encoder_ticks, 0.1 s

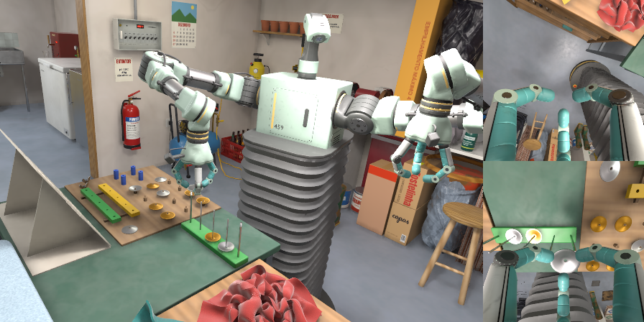R joints 106 29 -109 108 -107 90 3, 462 -112 961, 0 -1 -100, -69 -72 1, 38, tips 0 -24 133, 24 14 132, -24 14 132. L joints 148 78 -120 119 -121 139 -63, 324 422 1118, 0 0 -100, 64 -77 0, 31, tips 0 23 132, 20 -12 133, -20 -12 133. Torso joints 357. Base. Camera 1163 464 1410, -80 -49 -36, -54 84 8
3257,2373,806,3282,836,3072,2084,38,0,-24,133,24,14,132,-24,14,132,3734,2939,681,3399,673,3633,1335,31,0,23,132,20,-12,133,-20,-12,133,357,0,0,2048

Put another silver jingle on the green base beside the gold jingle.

3246,2333,819,3260,836,3071,2106,23,0,-20,130,19,12,130,-20,13,131,3734,2939,682,3401,674,3633,1337,31,0,23,132,20,-12,133,-20,-12,133,357,0,0,2048
